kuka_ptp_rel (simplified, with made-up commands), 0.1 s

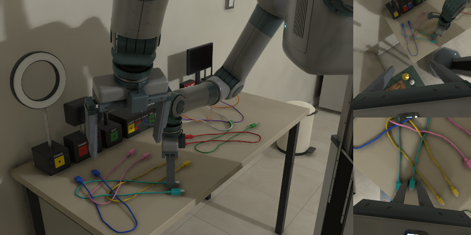R joints 19 23 -53 107 29 -99 56, 423 -108 778, 0 0 -100, 0 -100 0, 32. L joints -62 136 38 129 79 -34 19, 506 188 1072, 15 -31 -94, -89 -45 0, 128. Torso joints 875. Base. Camera 397 848 1425, 1 -91 -41, -100 -1 0

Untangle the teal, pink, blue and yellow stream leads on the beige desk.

R: PTP_REL {A1 -0.03, A2 0.03, A3 0.00, A4 -0.09, A5 -0.02, A6 0.12, A7 -0.06}
